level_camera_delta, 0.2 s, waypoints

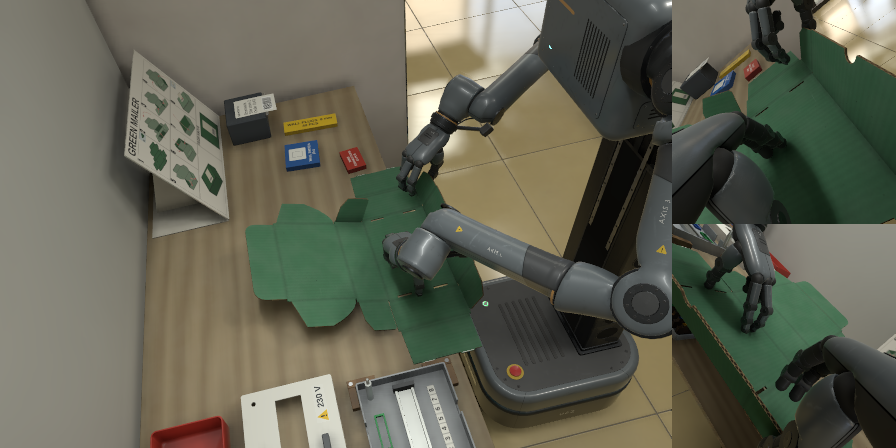R 88 927 892, -16 98 -12, -78 -20 -59, 48, tips 17 15 124, 26 79 125, 6 79 124, -13 41 67. L 39 960 676, -2 100 3, 32 3 -95, 96, tips 17 13 121, 29 -106 123, 6 -108 124, -13 -40 67. Base. Camera 1776, -9 76 64, 99 12 0

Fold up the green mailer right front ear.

R471489489500494500501t500500500i500500500m500500500r500500500 L503511499499501498492t499496501i500500500m500507502r500500500 B500500500
